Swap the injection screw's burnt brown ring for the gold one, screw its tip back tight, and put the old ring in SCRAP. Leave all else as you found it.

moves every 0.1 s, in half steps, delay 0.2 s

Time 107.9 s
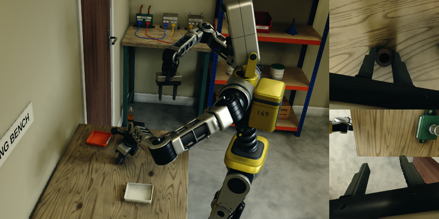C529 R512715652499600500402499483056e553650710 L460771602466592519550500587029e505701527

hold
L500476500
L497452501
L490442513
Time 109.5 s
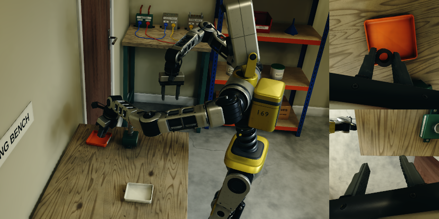C529 R514715652500600500402500483056e554649711 L433759639468593520552500585029e495698571

hold
hold
hold
hold
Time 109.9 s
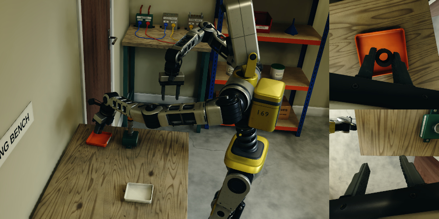C529 R514715652500600500402500482056e554649711 L429759644467592520553500585029e496697581

L500516500
L500532500
L502538501
L502538501
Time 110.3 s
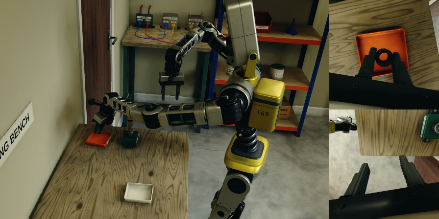C529 R514715652500600500402500482056e554649711 L429759644467592521552500585029e496698581

L500530500
L500522500500500500517
L500512500
hold
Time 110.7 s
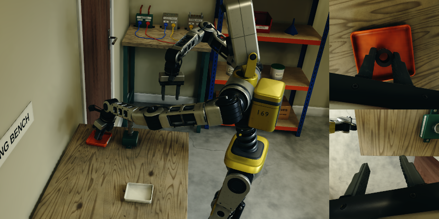C529 R514715652500600500402500483056e554649711 L429768644467592520552500585029e498701584

hold
hold
hold
L500478500500500500505
L501454498500500500510
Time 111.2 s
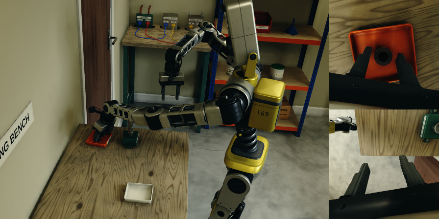C529 R514715652500600500402500483056e554649711 L429770644467592520553500585046e498702585

L508430497
L519418497
L530418495
L537428493
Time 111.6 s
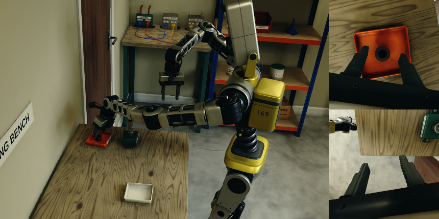C529 R514715652500600500402500482056e554649711 L430761643467592520552500585056e496698580

L531448493
L521466495
L509484499
L502496501
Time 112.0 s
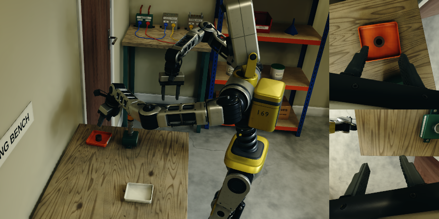C529 R514715652500600500402500482056e554649711 L436746642467592520552500585056e493692570

hold
hold
hold
hold
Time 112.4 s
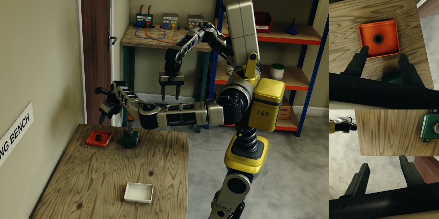C529 R514715652500600500402500483056e554649711 L438743642467592520552500585056e493691569

hold
hold
hold
hold
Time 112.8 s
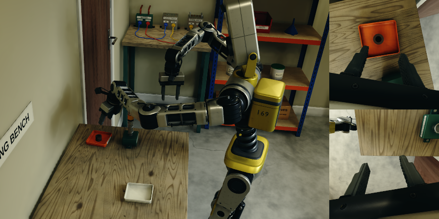C529 R514715652500600500402500483056e554649711 L438744642467592520553500585056e493691569

hold
hold
hold
hold
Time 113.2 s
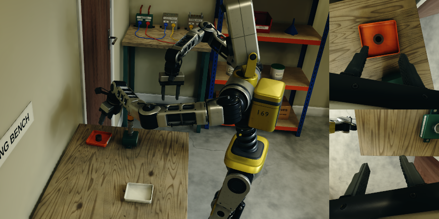C529 R514715652500600500402500482056e554649711 L438744642467592520553500585056e493691569

done
